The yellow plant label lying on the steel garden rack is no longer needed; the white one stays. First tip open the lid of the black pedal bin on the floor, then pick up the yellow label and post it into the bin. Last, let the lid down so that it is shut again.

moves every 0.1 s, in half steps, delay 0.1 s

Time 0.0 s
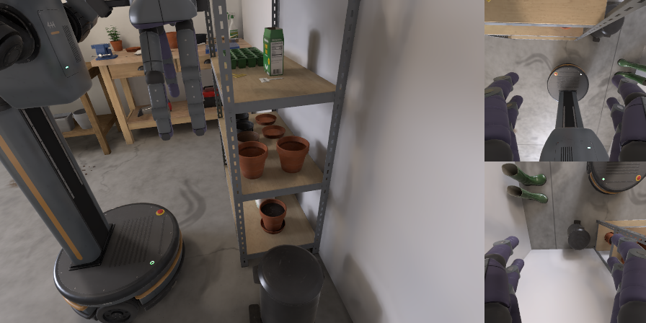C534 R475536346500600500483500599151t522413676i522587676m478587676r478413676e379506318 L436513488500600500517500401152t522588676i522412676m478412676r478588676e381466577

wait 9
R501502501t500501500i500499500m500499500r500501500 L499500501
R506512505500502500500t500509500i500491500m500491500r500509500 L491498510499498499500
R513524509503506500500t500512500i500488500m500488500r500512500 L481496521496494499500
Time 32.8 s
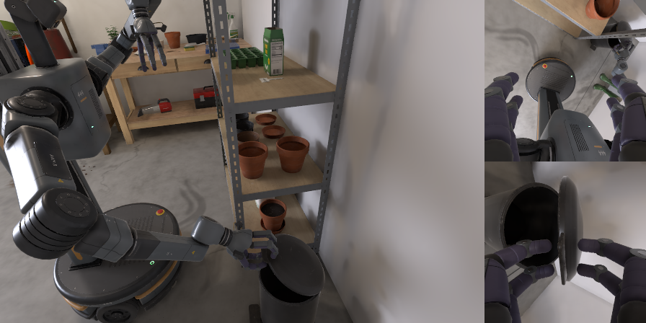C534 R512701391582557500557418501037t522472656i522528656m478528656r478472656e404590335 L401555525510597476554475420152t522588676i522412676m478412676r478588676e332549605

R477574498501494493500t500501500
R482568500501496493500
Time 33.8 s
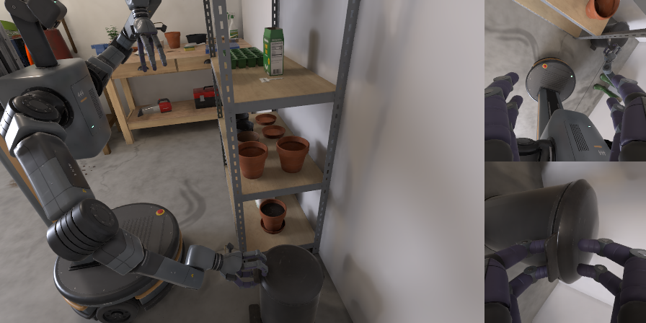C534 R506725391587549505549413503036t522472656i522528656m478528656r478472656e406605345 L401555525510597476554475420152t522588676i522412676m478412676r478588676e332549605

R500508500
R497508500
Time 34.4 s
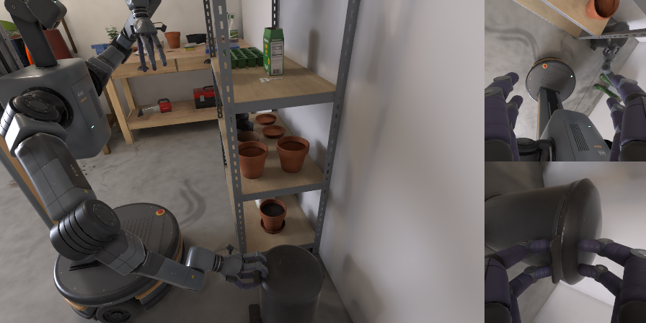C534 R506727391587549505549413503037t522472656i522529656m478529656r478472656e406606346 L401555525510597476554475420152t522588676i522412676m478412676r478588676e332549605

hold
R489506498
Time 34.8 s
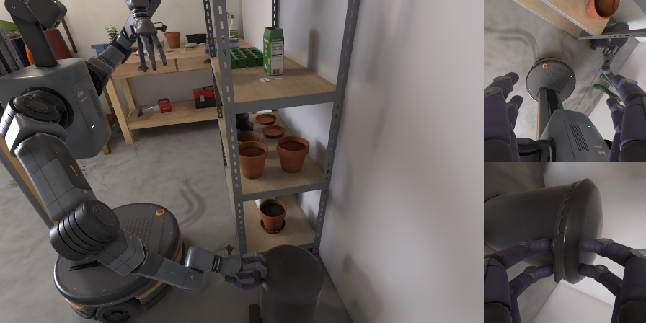C534 R504728391587550505550413503037t522472656i522529656m478528656r478472656e405606346 L401556525509597476554475420152t522588676i522412676m478412676r478588676e332549605

R450498496t500491507i500509507
R436496494m500506505e482486476
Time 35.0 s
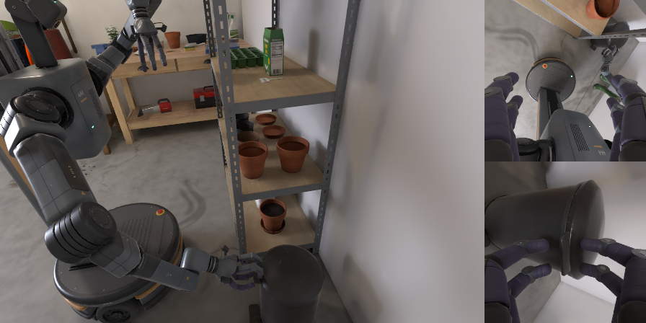C534 R499728390587550505550413503050t522466660i522535661m478534660r478465660e404606344 L401555525509597476554475420152t522588676i522412676m478412676r478588676e332549605

R432492495e482484476
R437492495t500499501e480486477
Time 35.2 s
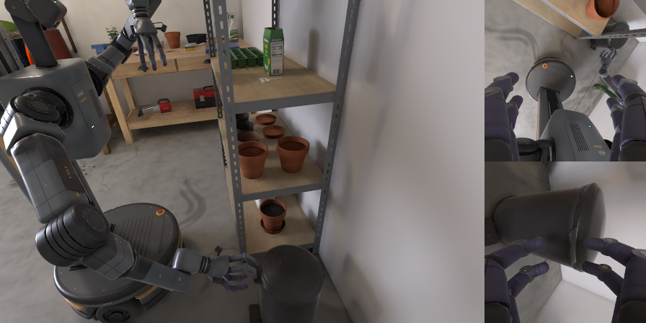C534 R492727390586550505550413503056t522462663i522538663m478537663r478462663e402605341 L401555525509597476554475420152t522588676i522412676m478412676r478588676e332549605

R446494497e482490481
R460496497t500500499
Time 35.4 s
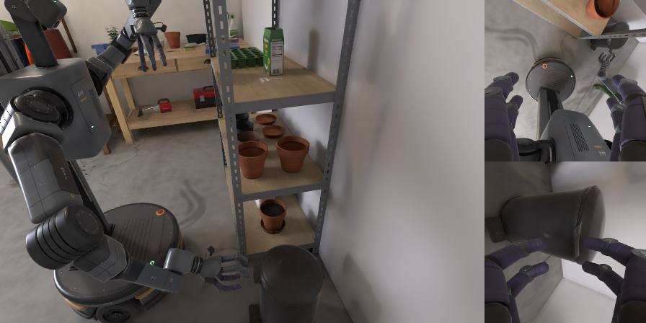C534 R485726389586550505550413503056t522462663i522538663m478538663r478462663e400603339 L401555525509597476554475420152t522588676i522412676m478412676r478588676e332549605

R473498497
R487500499
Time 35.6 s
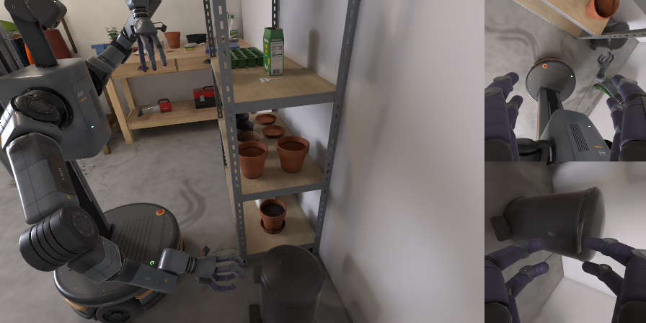C534 R481726389587550505550413503056t522462663i522538663m478538663r478462663e398602337 L401555525509597476554475420152t522588676i522412676m478412676r478588676e332549605

hold
hold
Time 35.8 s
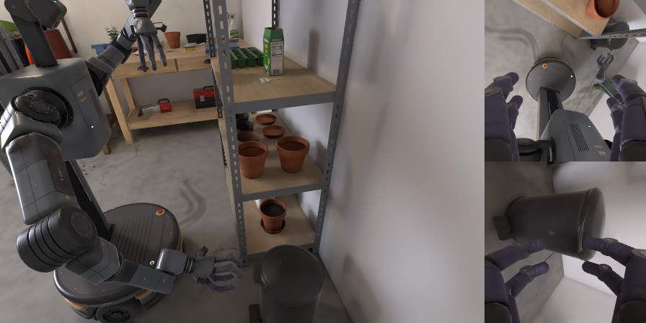C534 R480726389587550505550413503056t522462662i522538663m478538663r478462663e397602337 L401555525509597476554475420152t522588676i522412676m478412676r478588676e332549605

Rt500500501
hold
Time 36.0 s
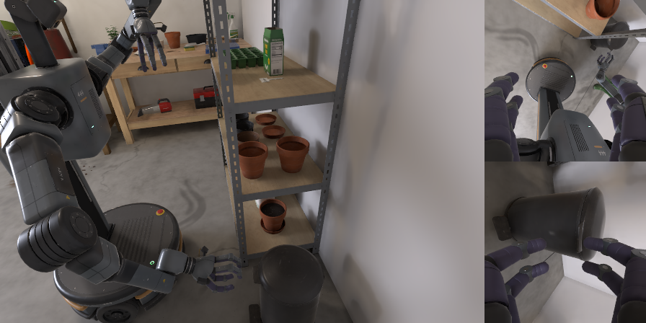C534 R480726389587550505550413503056t522462662i522538663m478538663r478462663e397602337 L401555525509597476554475420152t522588676i522412676m478412676r478588676e332549605

hold
hold
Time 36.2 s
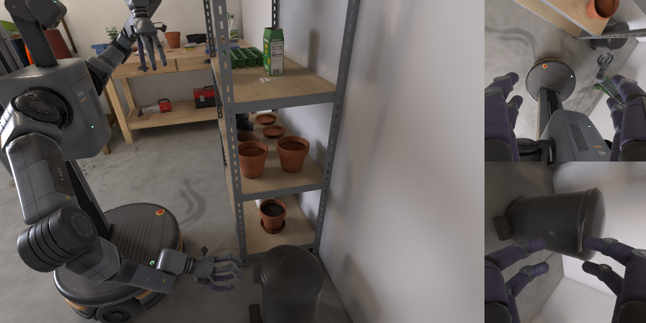C534 R480726389587550505550413503056t522462663i522538663m478538663r478462663e397602337 L401555525509597476554475420152t522588676i522412676m478412676r478588676e332549605

hold
hold
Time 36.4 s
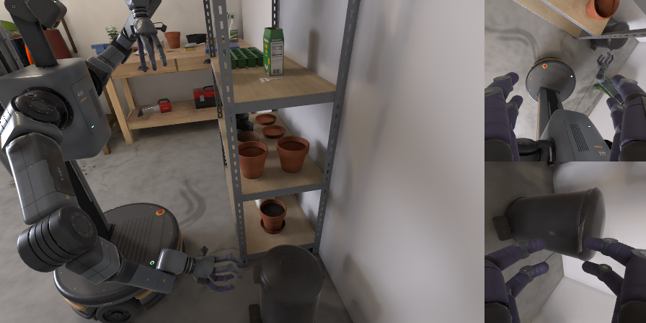C534 R480726389587550505550413503056t522462663i522538663m478538663r478462663e397602337 L401555525509597476554475420152t522588676i522412676m478412676r478588676e332549605

done
